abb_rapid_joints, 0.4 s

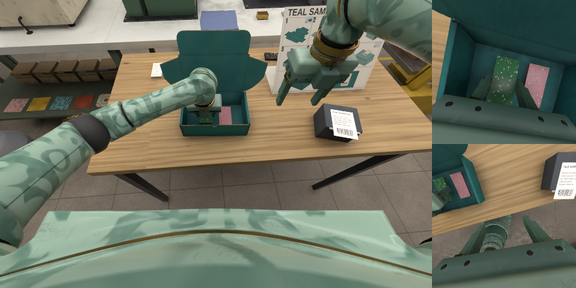R joints 85 49 -70 119 136 -130 115, 409 -206 1080, 1 0 -100, 1 -100 0, 79. L joints 60 14 -72 87 70 -105 100, 520 38 887, 33 1 -94, 2 -100 0, 49. Torso joints 372. Base. Head 0 62. Camera 119 0 1389, 47 0 -88, 0 -100 0
T_ROB_R: MoveAbsJ [85.0,48.7,-70.1,119.0,136.0,-129.7,115.3], vmax, fine, tool0;
T_ROB_R: g_MoveTo 79.4;
T_ROB_L: MoveAbsJ [59.5,13.9,-72.1,86.7,70.0,-105.2,100.1], vmax, fine, tool0;
T_ROB_L: g_MoveTo 49.3;
Set_torso [371.6];
Set_base [0.0,0.0,0.0];
Set_head [-0.1,62.0];

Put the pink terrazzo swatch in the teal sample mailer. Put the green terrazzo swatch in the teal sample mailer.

T_ROB_R: MoveAbsJ [85.1,48.8,-70.3,118.7,136.4,-129.8,115.1], vmax, fine, tool0;
T_ROB_R: g_MoveTo 82.4;
T_ROB_L: MoveAbsJ [57.9,13.8,-72.8,84.9,66.7,-101.6,98.1], vmax, fine, tool0;
T_ROB_L: g_MoveTo 60.7;
Set_base [0.1,0.0,0.0];
Set_head [-0.2,61.9];
